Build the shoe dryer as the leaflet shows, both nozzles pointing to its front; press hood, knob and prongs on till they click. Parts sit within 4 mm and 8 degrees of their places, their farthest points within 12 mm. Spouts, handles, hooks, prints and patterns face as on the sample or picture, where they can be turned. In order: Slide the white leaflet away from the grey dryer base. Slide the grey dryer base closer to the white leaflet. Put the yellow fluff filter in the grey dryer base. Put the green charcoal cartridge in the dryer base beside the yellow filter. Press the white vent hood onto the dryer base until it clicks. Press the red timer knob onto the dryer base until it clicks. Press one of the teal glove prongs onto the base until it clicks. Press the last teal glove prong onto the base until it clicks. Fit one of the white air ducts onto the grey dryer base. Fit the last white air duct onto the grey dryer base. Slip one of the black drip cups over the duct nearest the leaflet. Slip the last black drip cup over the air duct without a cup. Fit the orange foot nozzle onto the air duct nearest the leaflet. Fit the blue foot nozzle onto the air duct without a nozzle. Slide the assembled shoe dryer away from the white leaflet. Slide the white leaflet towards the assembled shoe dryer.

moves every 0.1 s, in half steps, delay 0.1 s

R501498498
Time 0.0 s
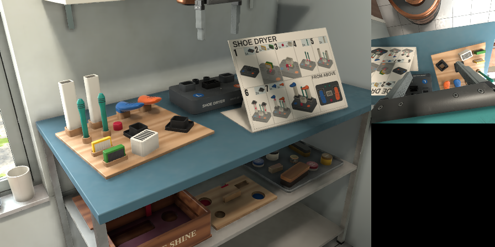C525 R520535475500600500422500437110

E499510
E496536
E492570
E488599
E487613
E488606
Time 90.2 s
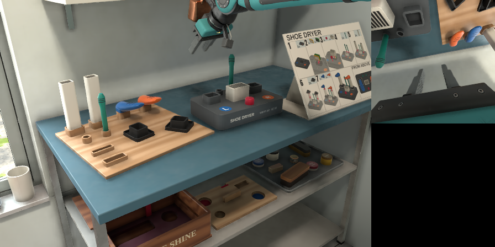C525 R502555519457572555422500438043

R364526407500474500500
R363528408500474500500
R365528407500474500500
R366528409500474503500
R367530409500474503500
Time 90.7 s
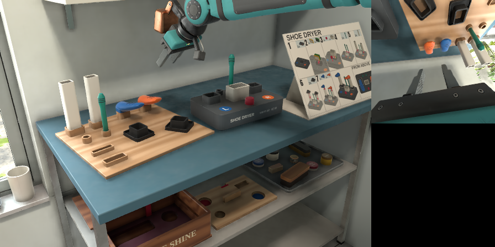C525 R477560502449572547433501426043

R367534410500474503500
R367538411500474503500
R368542418500476503500
R375546429500478503500
R391544449501484504500
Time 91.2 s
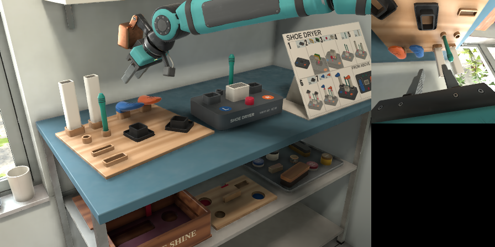C525 R452568486442571539445501416043

R412544467501488502500
R438536484501492502500
R460526496
R479514501
hold
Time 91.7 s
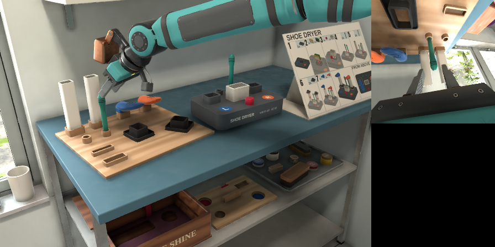C525 R439575482439571536450501413043

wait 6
R503498501
R505498501
hold
hold
hold
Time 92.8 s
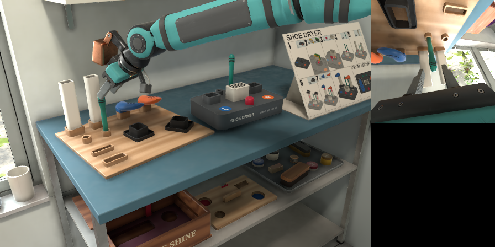C525 R439575482439571536450500413043

hold
R491510508
R478524515500498500500
R465538520
R462542522
R470534517
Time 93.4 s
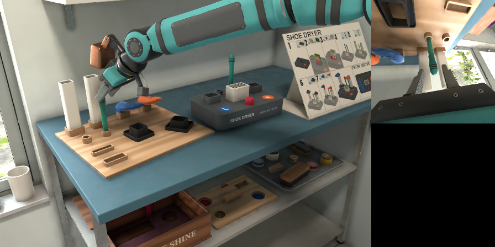C525 R436579484439571535451501413043

R481520511
R491512505
R497504504
hold
R501500502
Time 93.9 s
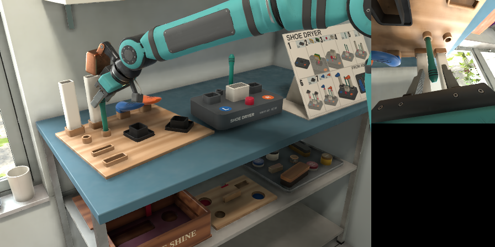C525 R432583486439571535451501413043

hold
R502498499498500501460
R500498500498500501460
R500498500500500500460
hold
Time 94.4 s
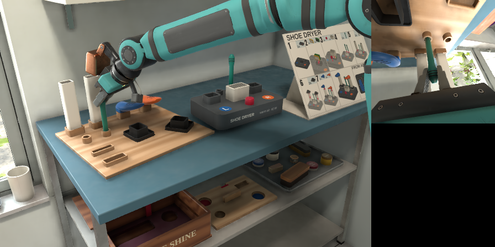C525 R432584487439571535451500413020

hold
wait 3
R503480501
R504462500
R512436500
R524418502500502500500
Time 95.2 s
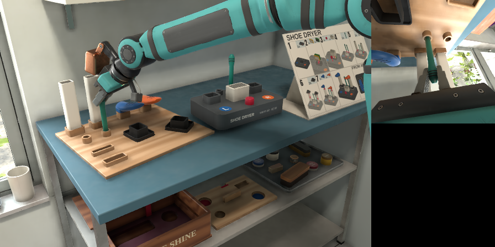C525 R431582487439571535451500413019

R555410508499508498500
R589412516496514498500
R620424528495518496500
R638436539497522495500
R643450549498522497500
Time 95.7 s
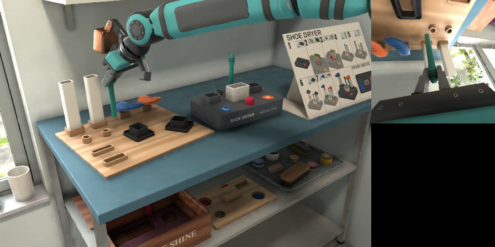C525 R444566489442572537445500416019

R644462560502524499500
R643470570501524502500
R641474576502524503500
R639478583503524503500
R635480587504524502500
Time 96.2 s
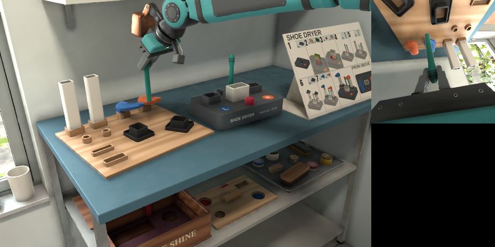C525 R468560500447572545435499424019

R636484590503524500500
R636484591503524500500
R634486591503524500500
R633490592503524500500
R635494592503524500500
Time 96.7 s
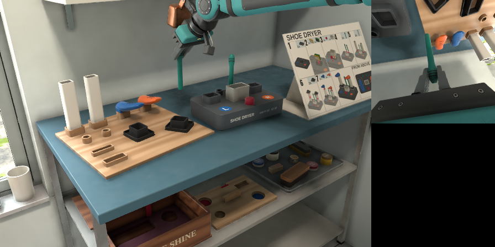C525 R493557516454571553424500435019

R633498590500522500500
R629508585500522500500
R618520579500520500500
R591534562501516498500
R565544544501512498500
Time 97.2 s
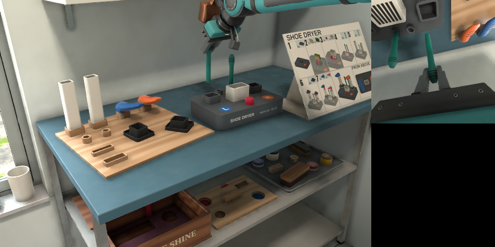C525 R520558535462571560415499447019

R535540524
R517532510
R506520501
R503508499
hold
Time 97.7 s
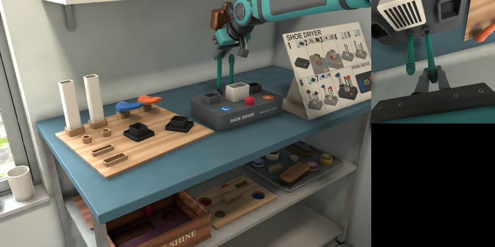C525 R526565539465571561413500451019

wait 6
R499498497
R498498496
hold
hold
hold
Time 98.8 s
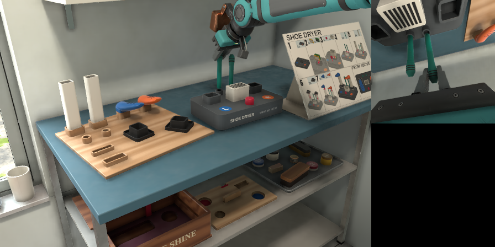C525 R525565539465571561413500451019

hold
R502502497
R502506497
R502510497
R502512497
R501518498
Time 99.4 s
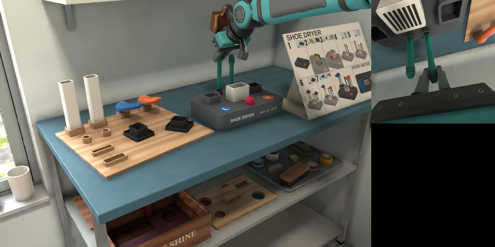C525 R526566539465571561413500451019

R501520498
R501522498
R501518498
R501512498
hold
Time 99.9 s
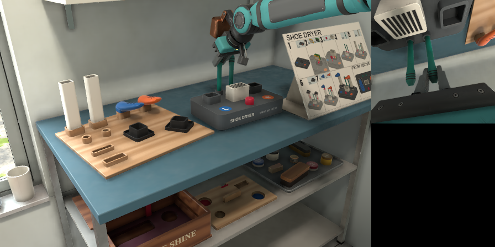C525 R526571539465571561413500451019

hold
R501502498500500500513
hold
hold
hold
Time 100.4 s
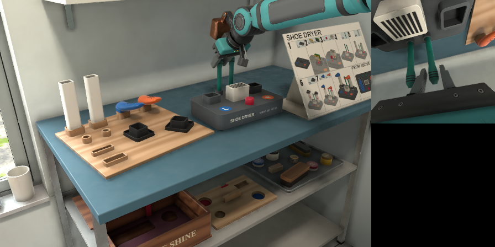C525 R526571539465571561413500451032

R499494497
R500482496
R502468497
R503454495
R503448495
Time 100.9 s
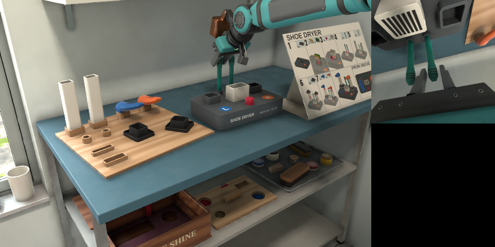C525 R526568538465571561413500451032

R504446493
R504448493
R503458495
R502470497500500500467
hold
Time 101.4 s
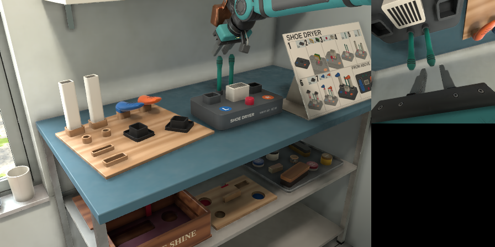C525 R526560538465571561413500451020

R501496498
R501504498
R501512498
R500518500498500499500
R499522502
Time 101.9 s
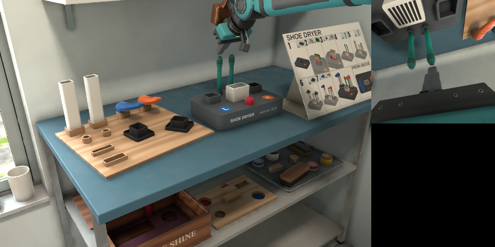C525 R526560538465571561413500451000

R498526503497500498500
R498532503495500497500
R497538505
R494544506493500496500
hold
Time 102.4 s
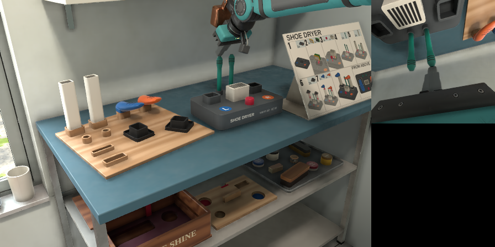C525 R526561538465571561413500451000

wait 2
R498522503497500498500
R499500497500500500500
R494470485
R483444470500498500500
R451434449
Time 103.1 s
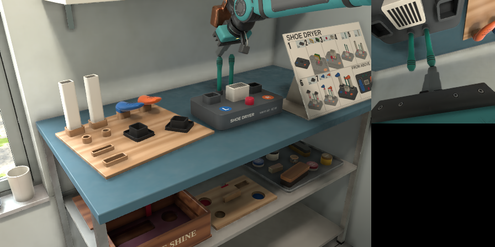C525 R525560537466571561413500451000

R417444432502496501500
R387472424502496501500
R368496424502494501540
R362510424501494503540
R361514425502494504540
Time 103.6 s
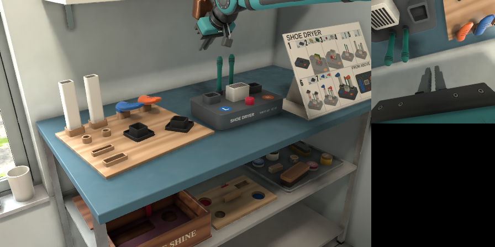C525 R508554525464571561414501449021

R361518425502494504530
R361518424503494502500
R360518425503494502500
R358520425503494502500
R359518427502494504500
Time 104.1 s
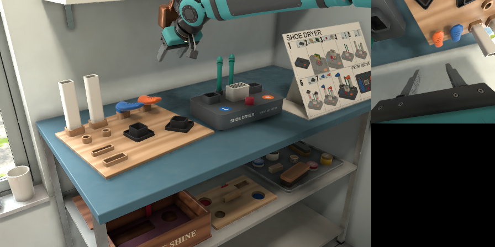C525 R479558510461569561416501446061

R359518428502492504500
R358516428
R358514429501492503500
R359514430501494503500
R357514432502494501500
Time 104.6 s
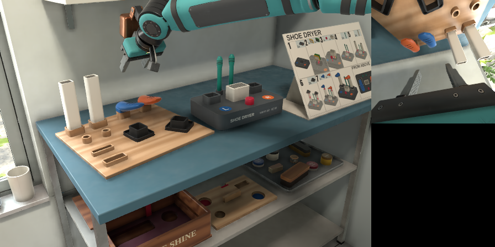C525 R455561498458568560418500443061

R358514434502494501500
R355514438502492501500
R358514447
R364516459497494500500
R383518479496494499500
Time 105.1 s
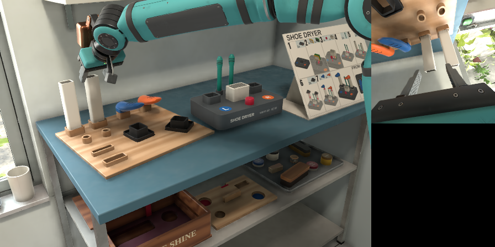C525 R427564487456567559420501440061

R406518498494496498500
R436514511495496496500
R460508515495498496500
R480504512
hold
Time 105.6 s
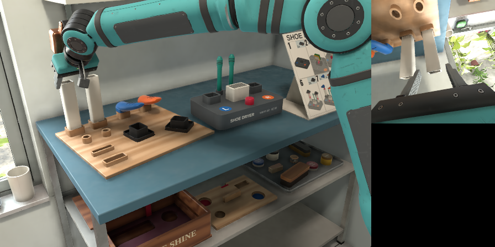C525 R412568487456570556422500438061

R500498503
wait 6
R504496501
hold
hold
R496510512500498500500
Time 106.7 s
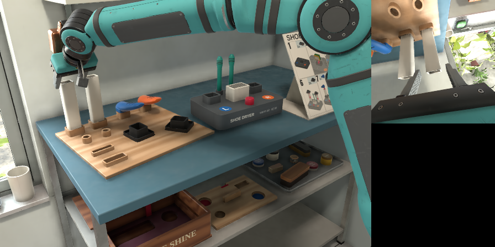C525 R411568487456571556422500438061

R485524522
R477538532
R474542536
R479532529
R488520521
